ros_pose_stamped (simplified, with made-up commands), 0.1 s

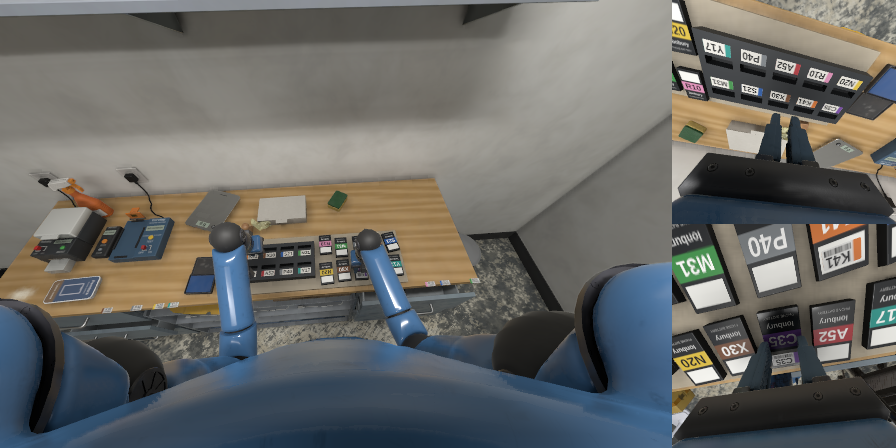R 416 -121 41, -1 0 -100, 0 -100 0, 37. L 444 247 183, 30 2 -96, -8 100 0, 13. Base. Camera 101 -4 869, 54 -3 -84, -6 -100 0
right_pose: {position: {x: 0.4164, y: -0.1212, z: 0.0410}, orientation: {x: 1.000, y: -0.001, z: -0.003, w: 0.001}}
right_gripper: {position: 0.0373}
left_pose: {position: {x: 0.4442, y: 0.2471, z: 0.1833}, orientation: {x: -0.040, y: 0.988, z: 0.005, w: 0.150}}
left_gripper: {position: 0.0133}
base: {forward: 0.0000, left: 0.0000, turn_left: 0.000}

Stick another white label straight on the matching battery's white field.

right_pose: {position: {x: 0.4159, y: -0.1216, z: 0.0395}, orientation: {x: 1.000, y: -0.005, z: 0.000, w: -0.003}}
right_gripper: {position: 0.0338}
left_pose: {position: {x: 0.4437, y: 0.2471, z: 0.1836}, orientation: {x: -0.040, y: 0.988, z: 0.005, w: 0.150}}
base: {forward: 0.0001, left: -0.0001, turn_left: 0.000}
